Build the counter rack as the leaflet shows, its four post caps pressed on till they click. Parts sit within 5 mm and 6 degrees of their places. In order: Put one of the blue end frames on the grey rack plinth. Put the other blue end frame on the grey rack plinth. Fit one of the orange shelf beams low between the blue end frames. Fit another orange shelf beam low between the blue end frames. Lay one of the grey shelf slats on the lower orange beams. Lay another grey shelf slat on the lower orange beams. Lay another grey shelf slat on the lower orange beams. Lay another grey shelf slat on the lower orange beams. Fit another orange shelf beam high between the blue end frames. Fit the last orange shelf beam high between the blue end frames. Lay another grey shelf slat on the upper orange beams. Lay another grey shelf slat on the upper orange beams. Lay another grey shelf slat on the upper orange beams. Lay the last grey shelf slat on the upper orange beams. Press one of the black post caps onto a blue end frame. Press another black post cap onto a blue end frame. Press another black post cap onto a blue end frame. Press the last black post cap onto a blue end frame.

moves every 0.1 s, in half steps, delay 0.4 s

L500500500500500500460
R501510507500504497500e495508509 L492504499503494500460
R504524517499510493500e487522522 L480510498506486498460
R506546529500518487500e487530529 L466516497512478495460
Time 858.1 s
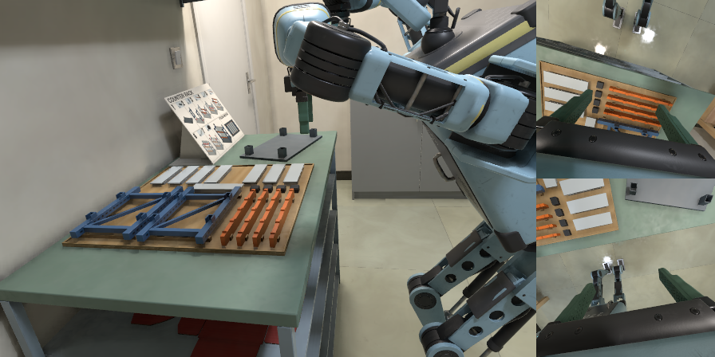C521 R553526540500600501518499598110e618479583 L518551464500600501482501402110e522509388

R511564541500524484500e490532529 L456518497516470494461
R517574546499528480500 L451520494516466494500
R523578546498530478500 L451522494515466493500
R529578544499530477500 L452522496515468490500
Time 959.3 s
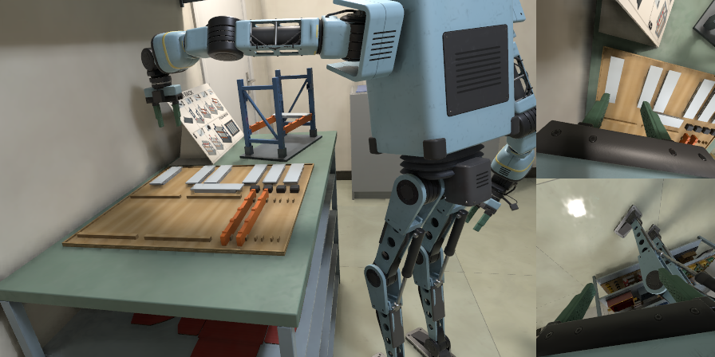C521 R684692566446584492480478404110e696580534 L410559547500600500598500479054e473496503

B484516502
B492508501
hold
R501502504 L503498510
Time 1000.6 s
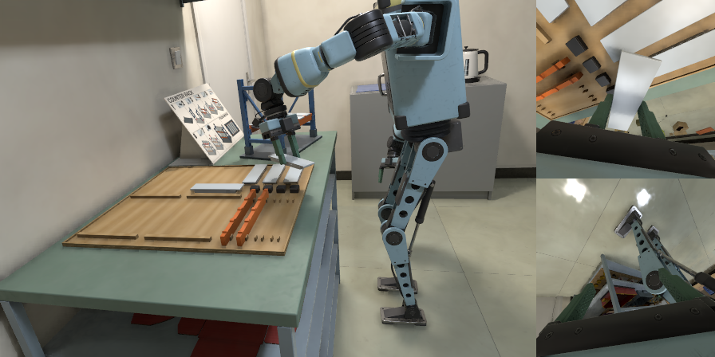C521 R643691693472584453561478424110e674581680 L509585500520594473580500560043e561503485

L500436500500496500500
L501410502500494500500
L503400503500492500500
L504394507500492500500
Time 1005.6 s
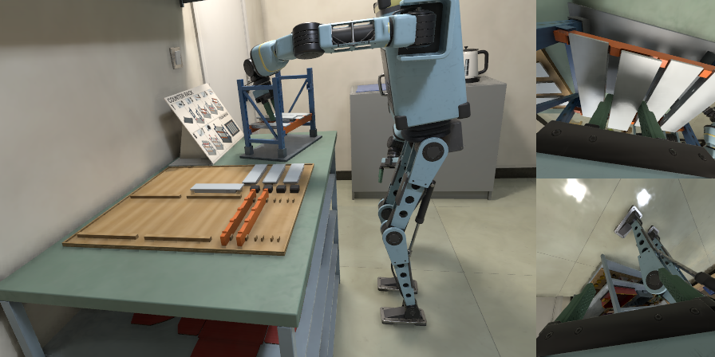C521 R643691693472584453561478424110e674581680 L501574603529594484551499586043e532504554

hold
hold
L500502500500500500510
L500502500500500500506
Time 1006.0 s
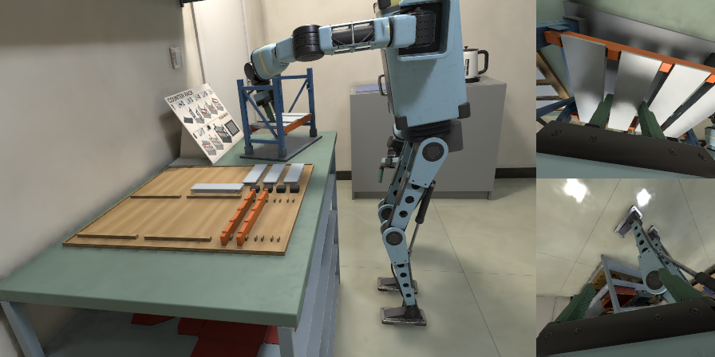C521 R643691693472584453561478424110e674581680 L501577603529594484551499586043e532505555

hold
hold
hold
hold
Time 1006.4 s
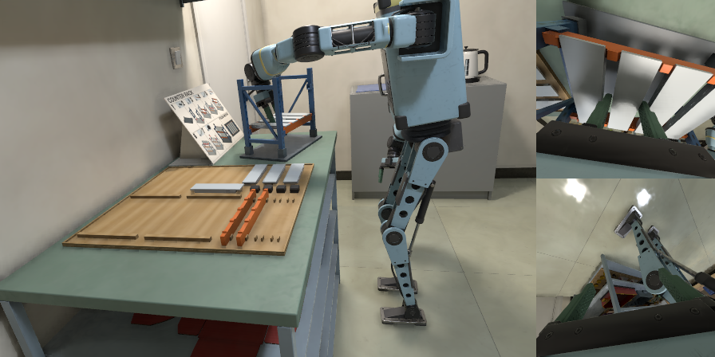C521 R643691693472584453561478424110e674581680 L501578603529594484551499586049e532506555

L500474500
L500446500500498500477
L502422496495488504500
L508414488491478508500
L522412474488474510500
L537420454486472512500e510434434
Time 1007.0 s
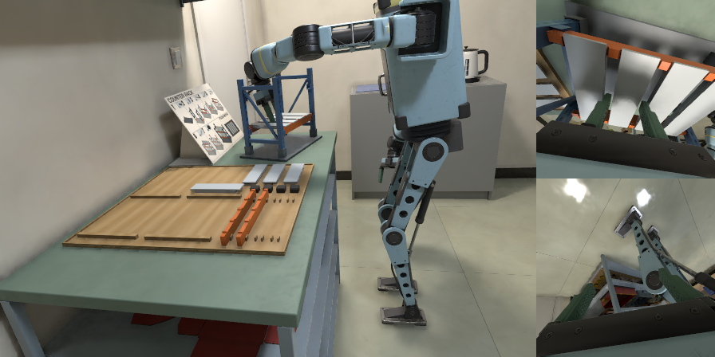C521 R643691693472584453561478424110e674581680 L501574603529594484551499586049e532505555

L553440435489470512500e516440413
L564462423489468512500
L566482416489468512500
L564494415489470512500
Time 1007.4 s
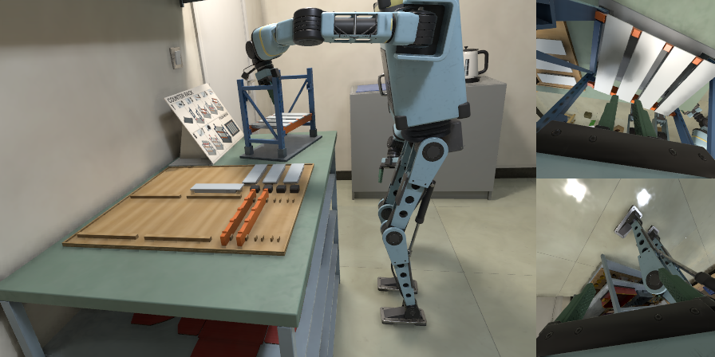C521 R643691693472584453561478424110e674581680 L505553598525595481534510594026e533490544

L561502410489470512500
L551508405489468512500
L536516400489468512500
L522520395490470513500
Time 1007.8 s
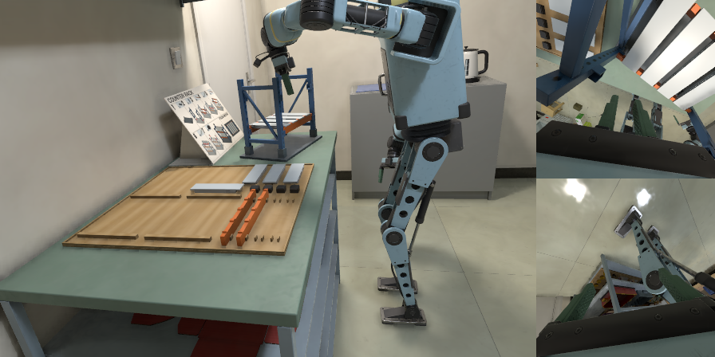C521 R643691693472584453561478424110e674581680 L518548583521596479512518598026e537483528

L504526395490470513500e550514419
L489528397492470515500e549518431
L475532398492470515500e547526437
L465534402492470515500e540526451
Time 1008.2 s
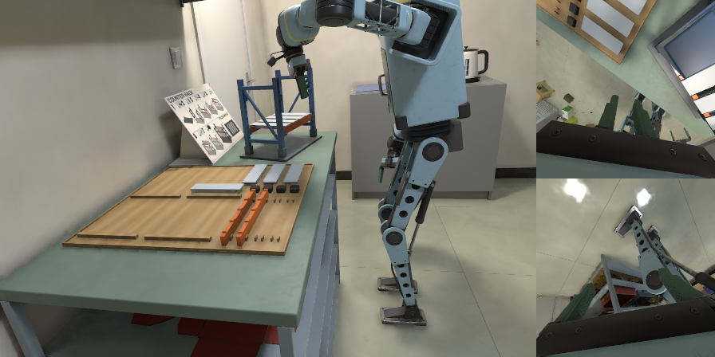C521 R643691693472584453561478424110e674581680 L528550562516596476487526596026e546482508

L456536407492470515500
L451536410493470516500
L451536410493470516500
L450536409494470518500
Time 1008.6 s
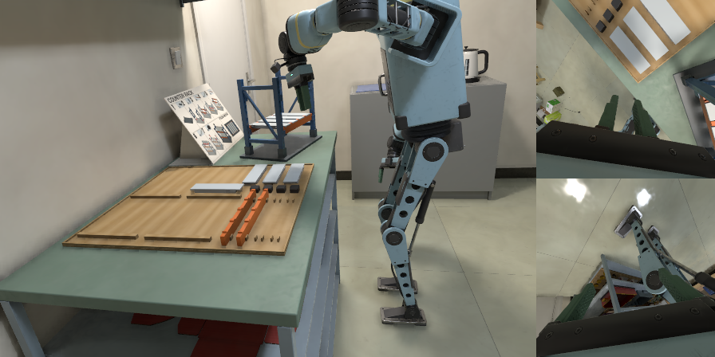C521 R643691693472584453561478424110e674581680 L523557537511596474460529587026e559488489

L448538410494470518500
L448538410494470518500
L448536410496470517500
L448536410497470518500
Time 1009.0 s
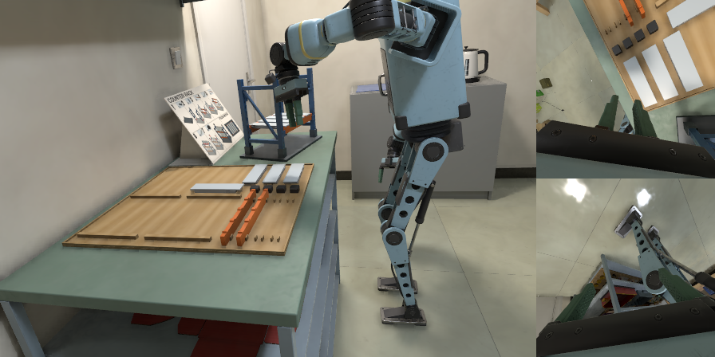C521 R643691693472584453561478424110e674581679 L513565517506595471438527574026e564494483

L448536410495470519500
L448536410495470519500
L447536411497472518500
L447536411498472520500
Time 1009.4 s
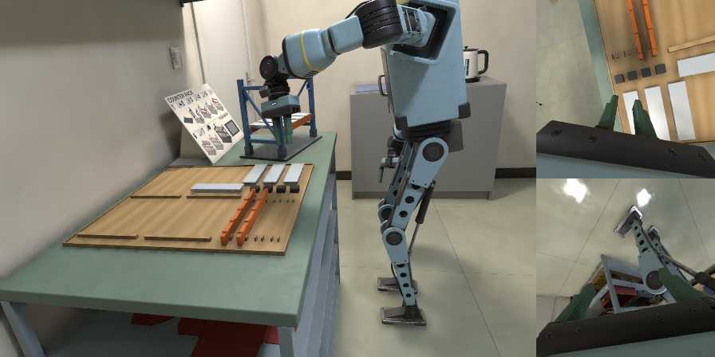C521 R643691693472584453561478424110e674581679 L503574497501595468420520556026e567498481

L447538414498472520500
L449538417498472520500
L462544438499482514500
L478544461499492508500
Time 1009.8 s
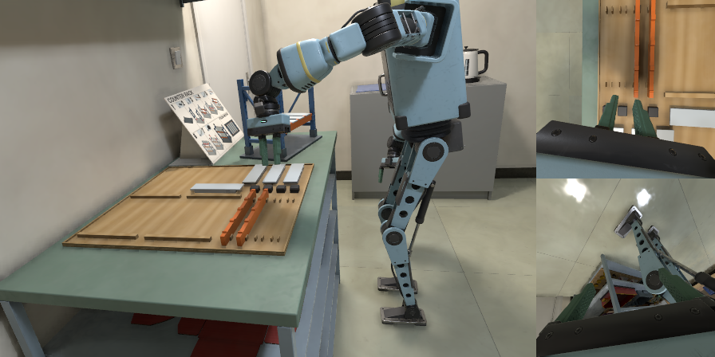C521 R643691693472584453561478424110e674581679 L494581479497594466408511538026e565501482

L489528483
L495510497
hold
hold
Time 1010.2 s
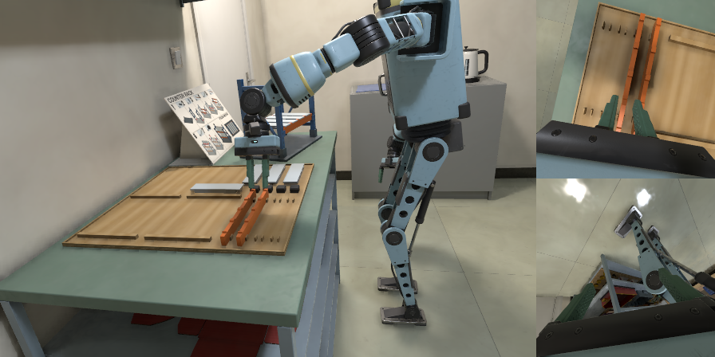C521 R643691693472584453561478424110e674581679 L485590463493593464402502522026e559506486

hold
hold
L500500503
hold
hold
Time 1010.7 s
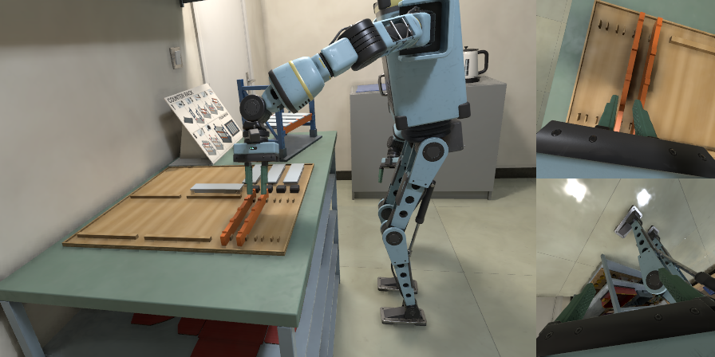C521 R643691693472584453561478424110e674581679 L484592462492593464402500522026e558508488

hold
L502510496
L504518489
L503524487
L498526491
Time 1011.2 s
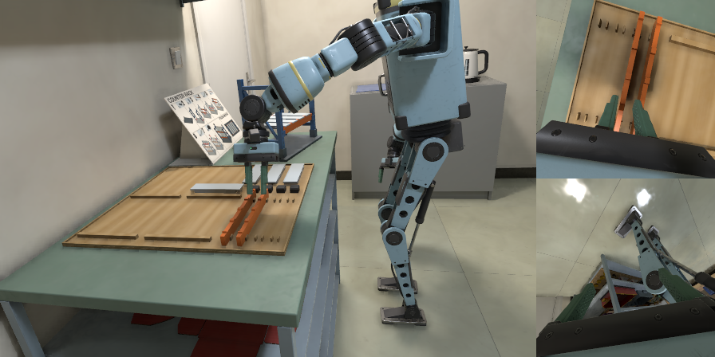C521 R643691693472584453561478424110e674581679 L484592462492593464402500522026e558508488

L498528491
L497524490
L498522491
L498518494
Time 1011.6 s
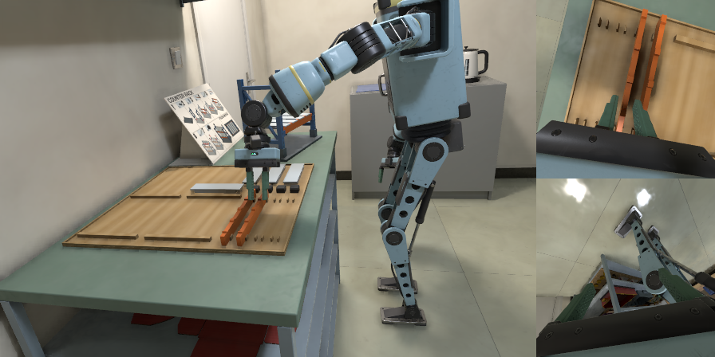C521 R643691693472584453561478424110e674581679 L485596460492593464402500522026e557510489

L499510496
hold
hold
L500500500500500500474
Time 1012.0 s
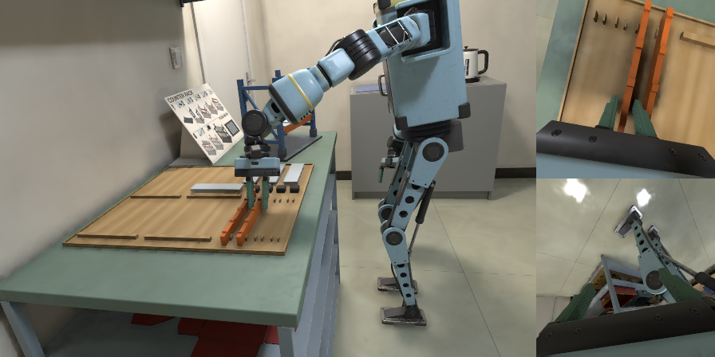C521 R643691693472584453561478424110e674581679 L484601458492593464402500522026e555514491

hold
hold
hold
hold
hold
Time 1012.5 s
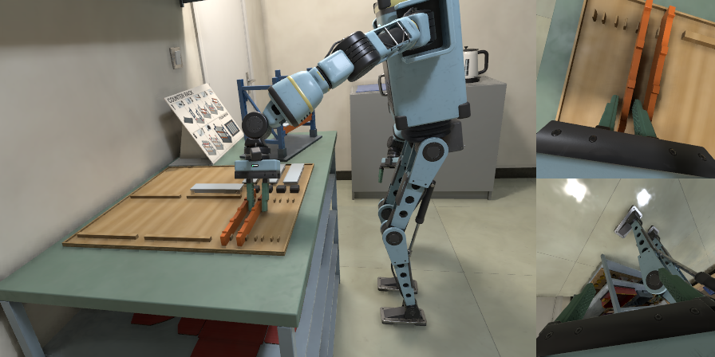C521 R643691693472584453561478424110e674581679 L484602457492593464402500522011e555515492

L500474500e505478493
L500446500
L500428500
L501424502
L500408500500504500500
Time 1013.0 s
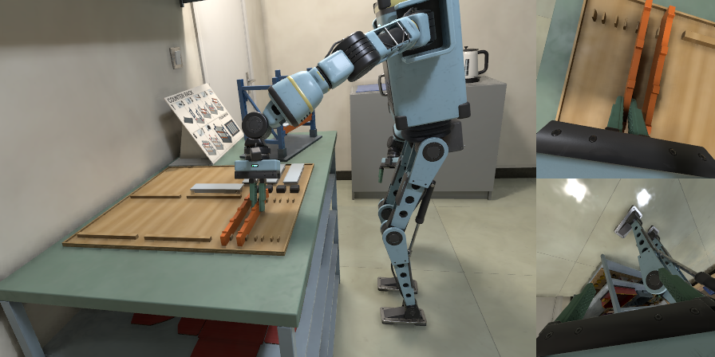C521 R643691693472584453561478424110e674581679 L484602457492593464402500522009e555515492

L498396501
L496392511500504500500
L495394522499504498500
L494400536499504498500
